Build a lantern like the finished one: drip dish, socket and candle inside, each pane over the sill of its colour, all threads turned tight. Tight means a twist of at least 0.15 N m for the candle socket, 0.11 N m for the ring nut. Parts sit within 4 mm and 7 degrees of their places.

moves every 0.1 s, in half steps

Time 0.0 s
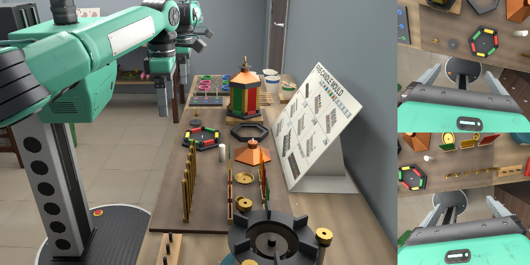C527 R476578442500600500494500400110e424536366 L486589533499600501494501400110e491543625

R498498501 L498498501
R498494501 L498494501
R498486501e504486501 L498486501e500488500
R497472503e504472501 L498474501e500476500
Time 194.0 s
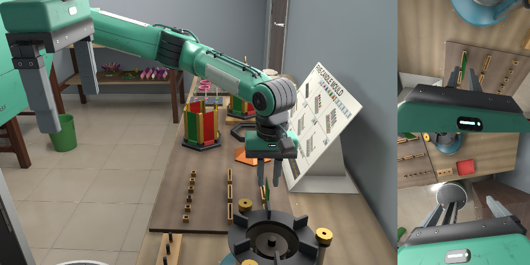C527 R456539347500600501491501400110e402497272 L536617407500600500400500510024e481550482

L497522503
L497510503500500500476
hold
L498500501
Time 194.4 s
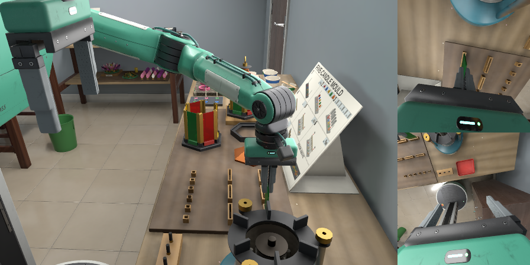C527 R456539347500600501491501400110e402497272 L536621407500600500400500510002e481552482

hold
L497498503
L497490503
L497478503
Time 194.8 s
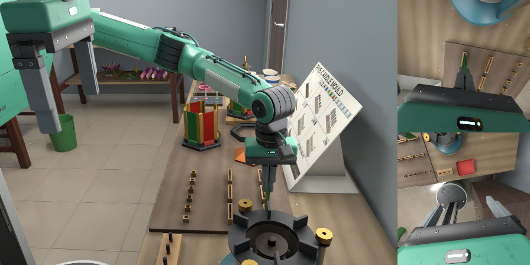C527 R456539347500600501491501400110e402497272 L536620407500600500400500510002e481552482

L495450505
L493422513500498500500
L489402534500492500500e516452541
L483394558500486500500
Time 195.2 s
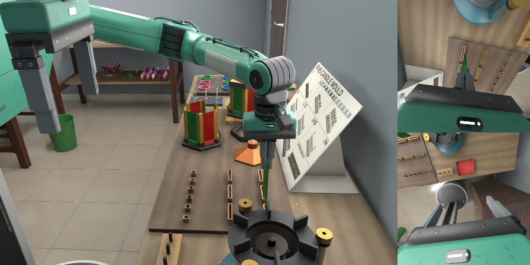C527 R456539347500600501491501400110e402497272 L534603411501600500400501506002e483545488

L476392587500478502500
L470398610500472502500
L469414622500470502500
L466438626501468502500
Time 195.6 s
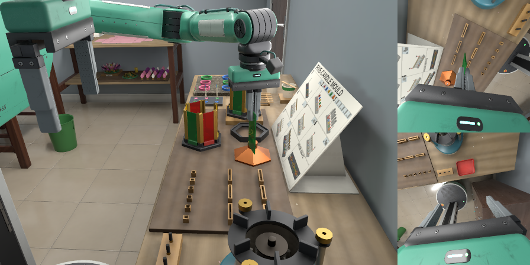C527 R456539347500600501491501400110e402497272 L529583434501600499401501485002e482538512

L466464627501466502500e468490611
L467486624500468502500e460494608
L468496628500468502500
L468500628500468500500
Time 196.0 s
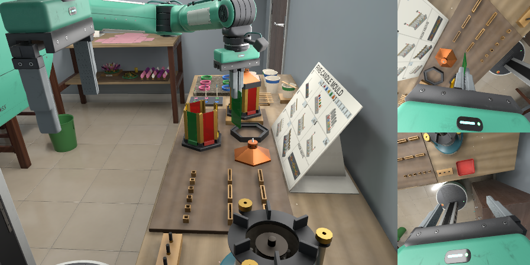C527 R456539347500600501491501400110e402497272 L522580461500600499408500462002e474537536

L466500627502468500500
L466500626501468502500
L467500624500466502500
L467500622500468500500e423488584
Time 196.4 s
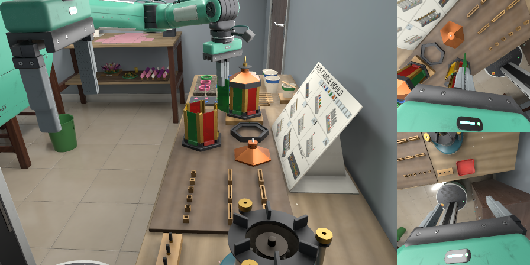C527 R456539347500600501491501400110e402497272 L515580488500600499420500440002e458537558

L467498622500468500500e424484574
L467500622500468500500e418484570
L469504614500470500500e423482559
L473506600500474500500
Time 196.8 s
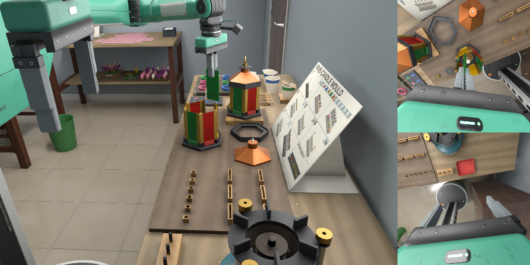C527 R456539347500600500491500400110e402497272 L509581513500600499436500423002e440533574

L479510573502482500500
L487514544502488500500
L495512519
L499506506
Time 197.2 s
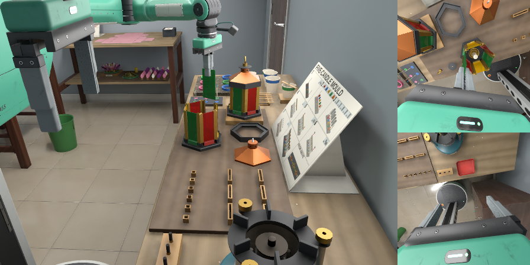C527 R456539347500600500491500400110e402497272 L507584522500600500441500419002e432532578

hold
hold
L496498499
hold
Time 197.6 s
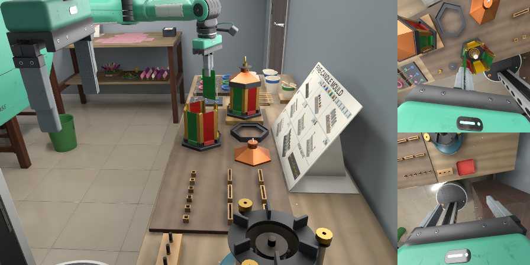C527 R456539347500600500491500400110e402497272 L506584522500600500441500419002e432532578

hold
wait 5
L498500500
L499502498
L499512496
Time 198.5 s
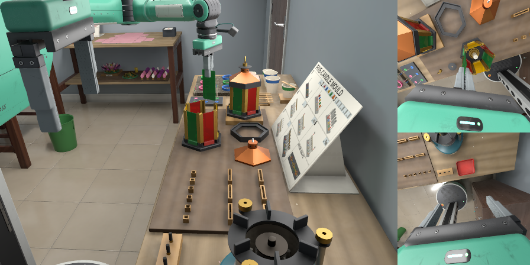C527 R456539347500600500491500400110e402497272 L507584522500600500441500419002e432532578

L499524496
L500540498
L500552498
L498564500
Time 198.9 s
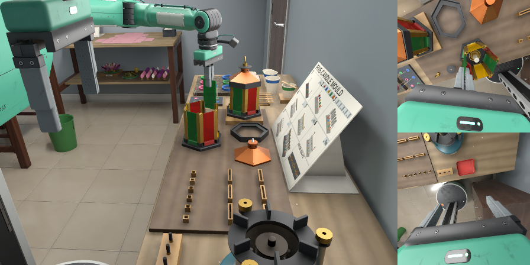C527 R456539347500600500491500400110e402497272 L507594521500600500441500419002e433535578

L498570500
L498572500
L498566500
L498550500
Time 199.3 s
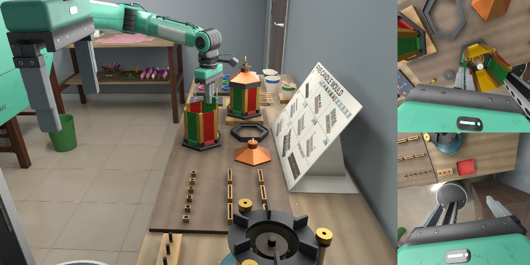C527 R456539347500600500491500400110e402497272 L507610521500600500441500419002e433539577

L498536500
L498522500
L500508498
L500502498
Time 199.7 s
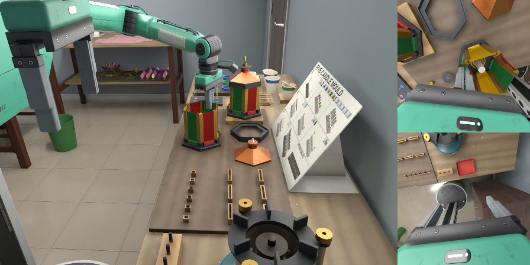C527 R456539347500600500491500400110e402497272 L507613521500600501441500419002e433541576

hold
L498502500498500500500
hold
hold
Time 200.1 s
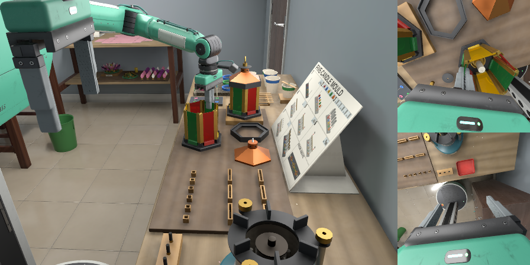C527 R456539347500600500491500400110e402497272 L507614522500600500441500419002e433541576

L498498500
hold
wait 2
L498498500500500500516
hold
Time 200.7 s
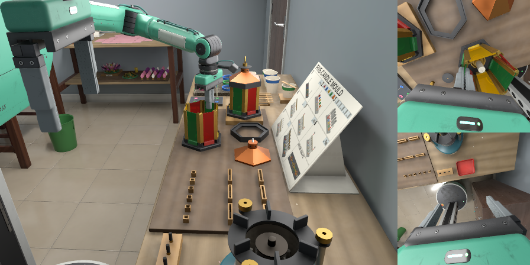C527 R456539347500600500491500400110e402497272 L507614522499600500441500419012e433541576

hold
hold
hold
L498494500
L499486498
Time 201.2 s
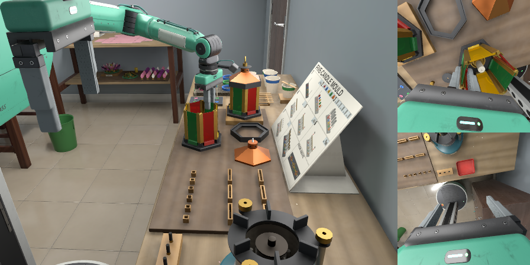C527 R456539347500600500491500400110e402497272 L507613521499600500441500419018e433541576

L500464500500498498500
L500440500500496498518
L506434501500484500500
L515442506500468502500
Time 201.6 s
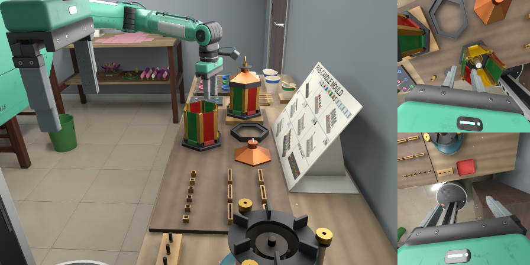C527 R456539347500600500491500400110e402497272 L508601522500600500449500414036e433538577

L529468509498446500500
L541494510498428500500
L546522514500416502500
L550544515500410502500e534524473
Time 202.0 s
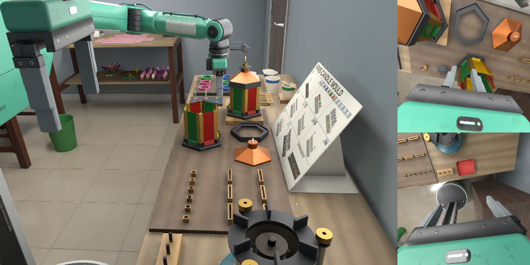C527 R456539347500600500491500400110e402497272 L517602524499600500502500400036e438540574

L550568515500410500500e532530471
L550584515500410498500e533536467
L547590512500414498500
L542592513500420500500
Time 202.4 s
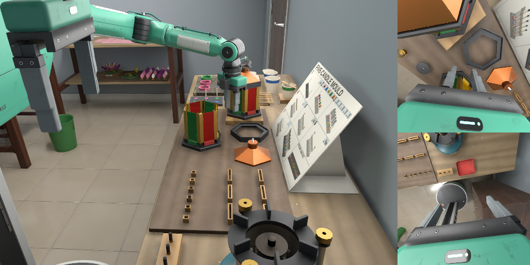C527 R456539347500600500491500400110e402497272 L528621527499600500563500423036e444548567

L532578510500440500500
L521560505500460498500
L510538502500478498500
L500516502
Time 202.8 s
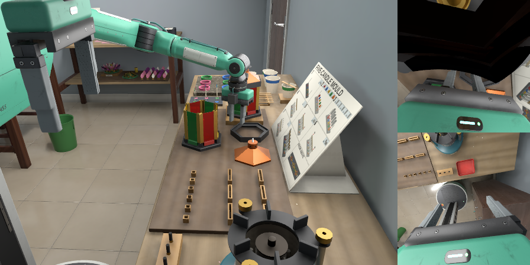C527 R456539347500600500491500400110e402497272 L532632529499600500581501442036e448554561

L498504500
hold
hold
hold
L498504500
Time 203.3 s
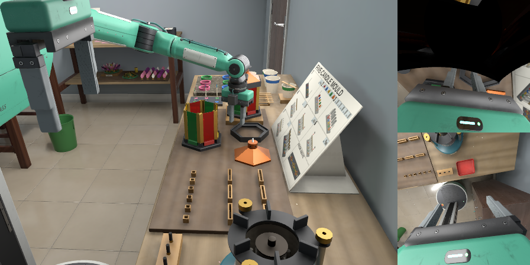C527 R456539347500600500491500400110e402497272 L532633529500600500581500442036e448555561

L498512500
L498526500
L498534500
L498528500
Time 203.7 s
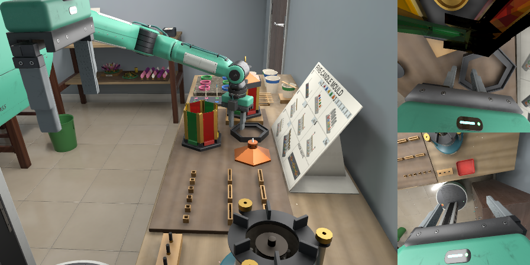C527 R456539347500600500491500400110e402497272 L532639529499600500581501441036e449557560

L498516500500500498464
hold
hold
L498498500
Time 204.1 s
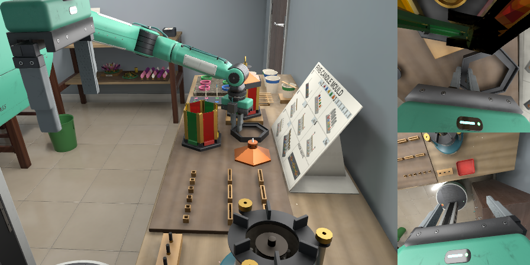C527 R456539347500600500491500400110e402497272 L532641528500600500581500441015e448558559

hold
L498492500
L498482500
L498458501e502480509
L498434501e500468515
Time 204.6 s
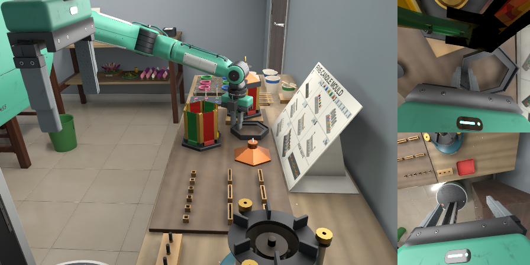C527 R456539347500600500491500400110e402497272 L532637528500600501581500441015e448556560

L498412501498500500500
L494402499498502500500
L484400498500506500500
L468402496500512500500
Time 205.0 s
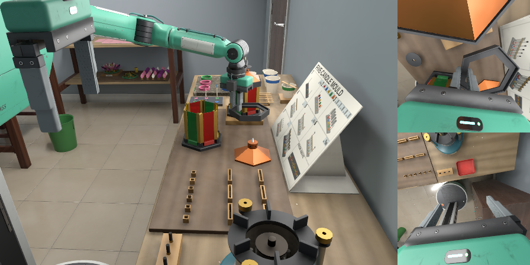C527 R456539347500600500491500400110e402497272 L531617528500600500580500440015e446548565

L442408494500520500500
L418414490500530500500
L398434487500538502500e443458547
L388460486500542502500
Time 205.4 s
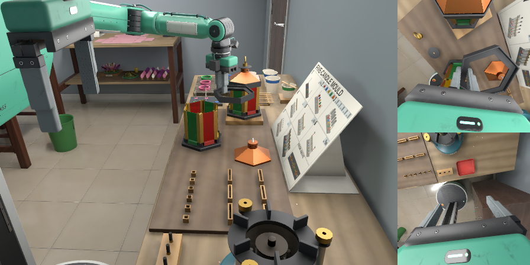C527 R456539347500600500491500400110e402497272 L515599526501600500565500424015e436540575

L392490485500540500500
L404512486500534500500
L431526489500524502500
L456530493500516502500
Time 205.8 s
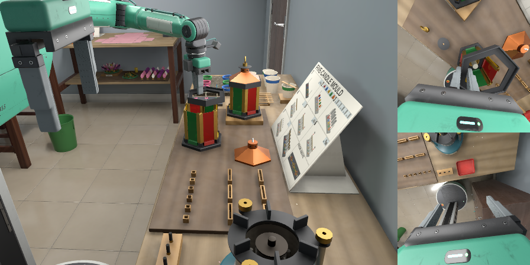C527 R456539347500600500491500400110e402497272 L496600524500600500545500411015e424536582

L478522497500508500500
L492512498
hold
L498500500498500500500
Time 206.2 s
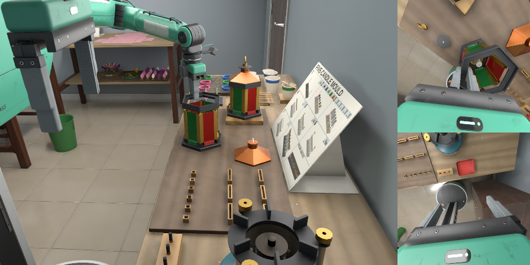C527 R456539347500600500491500400110e402497272 L493604523500600500541500409015e422536582

hold
L498496500
hold
hold
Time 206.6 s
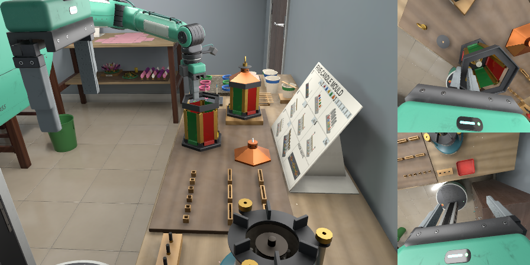C527 R456539347500600500491500400110e402497272 L493604523500600500541500409015e422536582

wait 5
L496500499
L494502499500502500500
L494504499
L496506499
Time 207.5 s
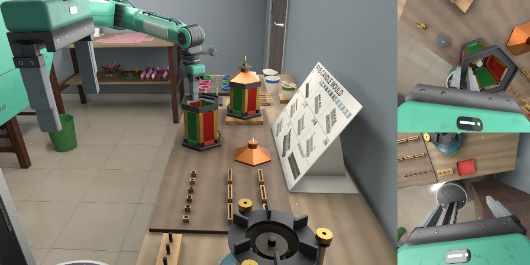C527 R456539347500600500491500400110e402497272 L493605523500600500541500409015e422536582

L498506500
L498506500
L498508500
L498508500
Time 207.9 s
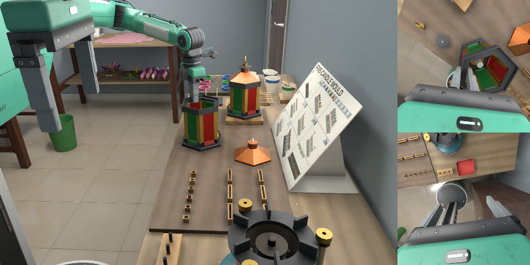C527 R456539347500600500491500400110e402497272 L493607523500600500541500409015e422537582

L498506500
L498506500
L498506500
L499504498
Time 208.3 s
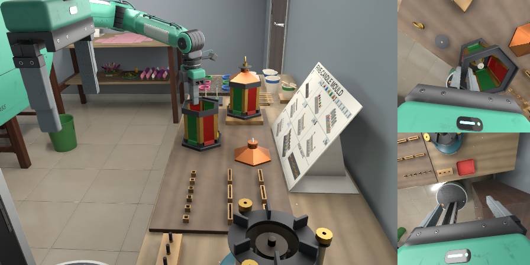C527 R456539347500600500491500400110e402497272 L493609523500600500541500409015e422537582

L498502500
L498502500
hold
L498498500
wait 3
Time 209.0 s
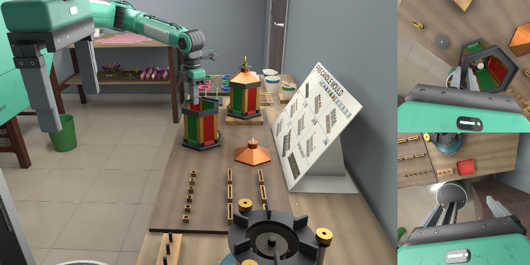C527 R456539347500600500491500400110e402497272 L493609523500600500541500409015e422537582

hold
hold
L498498500500500500515
hold
hold
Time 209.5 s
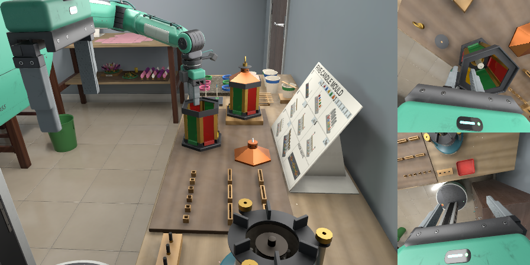C527 R456539347500600500491500400110e402497272 L493609523500600500541500409030e422537582

hold
L498494500
L496484499
L499468498
L503452497
